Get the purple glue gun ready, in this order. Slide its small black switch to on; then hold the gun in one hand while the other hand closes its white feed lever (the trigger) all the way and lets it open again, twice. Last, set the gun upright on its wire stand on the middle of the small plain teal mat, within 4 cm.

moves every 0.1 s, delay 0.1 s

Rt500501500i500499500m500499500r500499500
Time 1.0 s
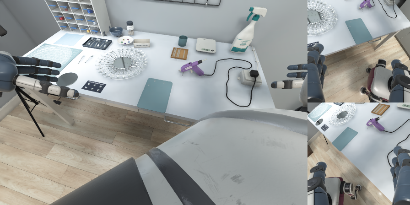C554 R595560318444560556581525554126t500425645i523574647m500574647r477574647e577473317 L438558312559567545571483432126t500576645i523426647m500426647r477426647e370513214

R500502504500499500500t500509500i500491500m500491500r500491500
R499505511501497500500t500512500i500488500m500488500r500488500
R499510521502494499500t500511500i500489500m500489500r500489500
R499514530503491499500t500508499i500490499m500490499r500490499
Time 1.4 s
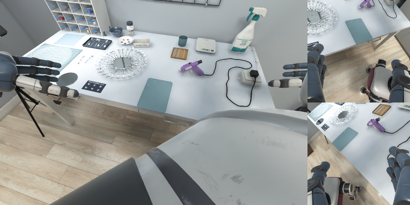C554 R595562321442560555579525556112t500434646i523564647m500564647r477564647e577473317 L438558312558567545572483432126t500576645i523426647m500426647r477426647e370513214

R498517538504488499500t500507499i500489499m500489499r500489499
R498519544504487498500t500506500i500489500m500489500r500489500e498518518
R498522548504486498500t500507500i500488500m500488500r500488500e497524523
R497523550505486498500t500507500i500494500m500494500r500494500
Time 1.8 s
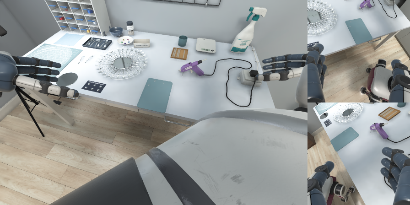C553 R594569338433558546567520571092t500441645i523551647m500551647r477551647e577478322 L438558312558567545572483432126t500576645i523426647m500426647r477426647e370513214

R497523550505486498500t500508500i500495500m500495500r500495500
R498522550505486498500t500509500i500496500m500496500r500496500
R498523550505486498500t500504500i500499500m500499500r500499500
R498523550505486498500t500508500i500494500m500494500r500494500e516524509
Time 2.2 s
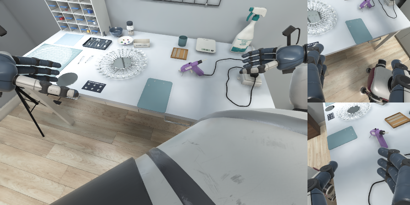C554 R592579359425557534550514585077t500449645i523544647m500544647r477544647e579488330 L438558312558567545572483432126t500576645i523426647m500426647r477426647e370513214

R497523550506486498500t500502499i500499500m500499500r500499500e519527508
R498522550506486498500t500504499
R497523549505487498500t500506500i500497500m500497500r500497500
R495524548505487498500t500516499i500492500m500492500r500492500
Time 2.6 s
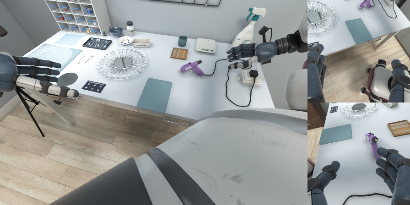C553 R590589380420556521530507595071t500454645i523542647m500542647r477542647e585501335 L438559312558567545572483432126t500576645i523426647m500426647r477426647e370513215

R492526543505489498500t500501500i500501500m500501500r500501500
R489528536504491498500
R485529526503494499500
R482528517502496499500
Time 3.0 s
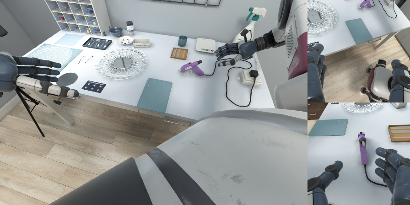C554 R585601397418557510513501599067t500457645i523542647m500542647r477542647e588526340 L438559312558567545572483432126t500576645i523426647m500426647r477426647e370513214

R483524510
R486519506
R492512502
R496505501
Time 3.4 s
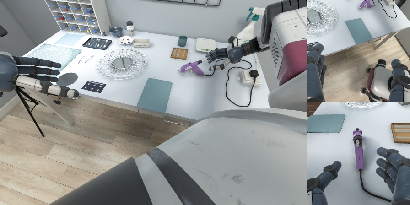C554 R579609400419557509511500599069t500456645i523543647m500543647r477543647e585533342 L438559312558567545572483432126t500576645i523426647m500426647r477426647e370513215

hold
hold
Rt500501500i500499500m500499500r500499500
R497503500t500505500i500495500m500495500r500495500
R492505501
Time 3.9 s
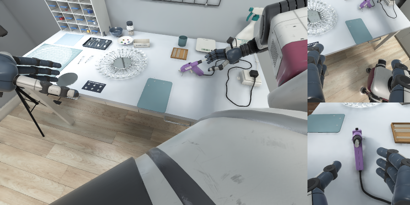C554 R578610400419558510512500599069t500456645i523543647m500543647r477543647e585533342 L438559312558567545572483432126t500576645i523426647m500426647r477426647e370513215

R486509502t500505500i500495500m500495500r500495500
R483512502t500505500i500495500m500495500r500495500
R481513502t500505500i500495500m500495500r500495500
R481512502t500505500i500495500m500495500r500495500
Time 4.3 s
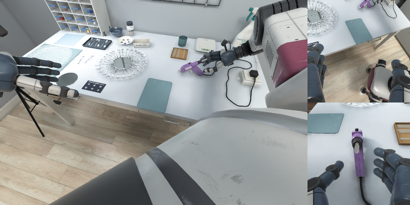C554 R572614401419557509512500599057t500462645i523536647m500536647r477536647e582534343 L438559312558567545572483432126t500576645i523426647m500426647r477426647e370513215

R483511502t500505500i500495500m500495500r500495500
R485510502t500505500i500495500m500495500r500495500
R489508502t500505500i500495500m500495500r500495500
R493506501t500505500i500495500m500495500r500495500
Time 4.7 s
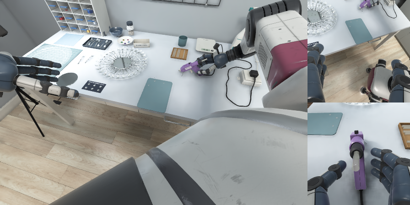C554 R565619401419557509512500599046t500467645i523531647m500531647r477531647e578536344 L438559312558567545572483432126t500576645i523426647m500426647r477426647e370513215

R496503500t500505500i500495500m500495500r500495500
Rt500505500i500495500m500495500r500495500e502499501
Rt500505500i500495500m500495500r500495500
Rt500505500i500495500m500495500r500495500
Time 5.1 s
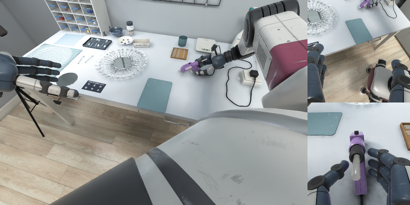C554 R564620401419557510512500599035t500472645i523525647m500525647r477525647e577536344 L438558312558567545572483432126t500576645i523426647m500426647r477426647e370513214

Rt500505500i500495500m500495500r500495500
Rt500505500i500495500m500495500r500495500
Rt500505500i500495500m500495500r500495500
Rt500505500i500495500m500495500r500495500
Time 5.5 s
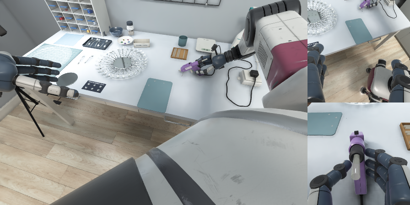C554 R564619401419557509512500599024t500477645i523520647m500520647r477520647e577536344 L438558312558567545572483432126t500576645i523426647m500426647r477426647e370513214

Rt500505500i500495500m500495500r500495500
Rt500501500i500499500m500499500r500499500
R500500500t500512496i500494498m500494498r500494498
Rt500523489i500488495m500488495r500488495 Le499506501
Rt500532483i500483493m500483493r500483493 Le498511502
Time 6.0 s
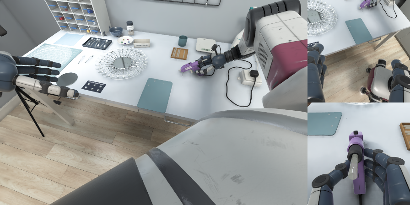C554 R564619401419558509512500599020t500479645i523517647m500517647r477517647e577536344 L438558312558567545572483432126t500576645i523426647m500426647r477426647e370513214

R500499500t500530484 L501500500e497513501
R500495499t500530484i500483493m500483493r500483493 L504502503500499499500e499508504
R499490498r500482493 L510504507500497498500e502501509
R496483496500500501500m500482493 L517507513499494498500e505496517
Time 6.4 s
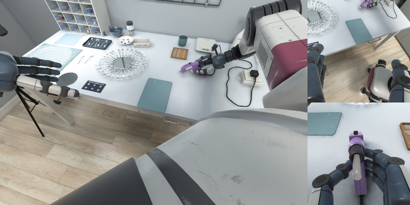C554 R564619401419558510512500599017t500482644i523516646m500516646r477516646e577535344 L439559312559567545572483433126t500576645i523426647m500426647r477426647e369517215

R493478493499501501500 L523510517499492497500e508492523
R488474487498502502500 L528512521499490496500
R483473480498504502500 L531513523499489495500
R477474473497505503500 L534513525499489495500
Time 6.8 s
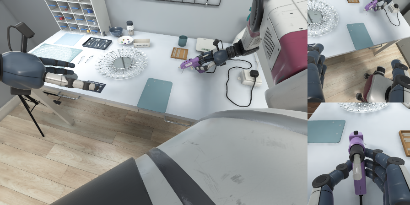C554 R561610398418557510514501599016t500482644i523516646m500516646r477516646e575523344 L448563320556566550578479441126t500576645i523426647m500426647r477426647e372514224

R472477468496507503500e488455491 L535514526499488495500
R468481464495507504500e489458488 L535515526499488495500e532475541
R466485461495507504500 L535515525499488495500e525500539
R465489459495508504500 L534514526499488495500e516526537
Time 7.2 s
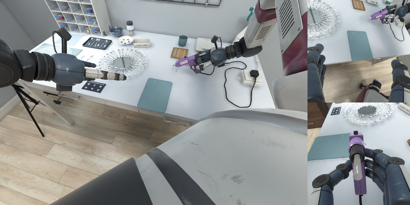C554 R550600385417553517524507597016t500482644i523516646m500516646r477516646e569504340 L462569331552563558585471455126t500576645i523426647m500426647r477426647e383504241

R465491459495508505500 L534513527500487495500
R465493460495508505500 L534513527500487495500
R466493461495508504500 L534512527500488494500
R469494463495507504500 L531512524500489495500
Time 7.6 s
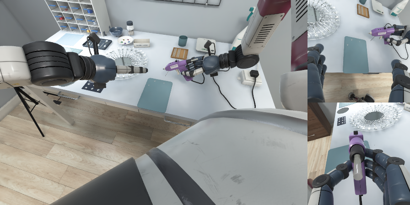C554 R536596368417550524535515592016t500482644i523516646m500516646r477516646e566492335 L477575342546561565589465471126t500576645i523426647m500426647r477426647e390517257

R473495468496505504500 L527511521500490496500
R479496476497504503500 L521508516500492497500
R485497483498503502500 L514506511500494498500
R491498490 L507503506
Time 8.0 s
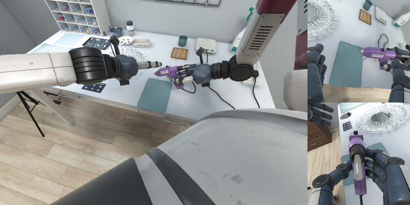C554 R524594354417547529543522588016t500482644i523516646m500516646r477516646e563488333 L488579351540559570590459483126t500576645i523426647m500426647r477426647e400528268

L503501502500499499500
L500500501
hold
L500500500
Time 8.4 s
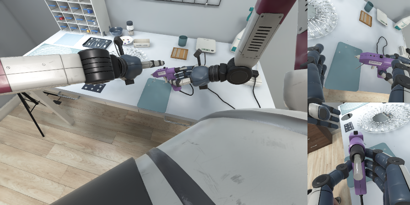C554 R522594352417547530544523587016t500482644i523516646m500516646r477516646e563487332 L490580353539558571589458486126t500576645i523426647m500426647r477426647e402530269

L504503503
L508506506
L512510510
L514513512
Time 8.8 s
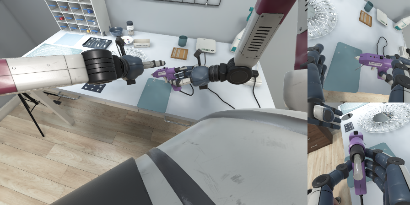C554 R522594352417547529544523587016t500482644i523516646m500516646r477516646e563487333 L492581355539558571589458485126t500576645i523426647m500426647r477426647e404531271

L513515511
L508514510
L502511507
L498507504
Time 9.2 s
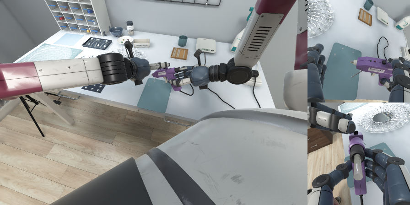C554 R522594352417547530544523587016t500482644i523516646m500516646r477516646e563487332 L496587359539558571589458486126t500576645i523426647m500426647r477426647e410535274

L495505503
L494504502
L494503502
L495502501
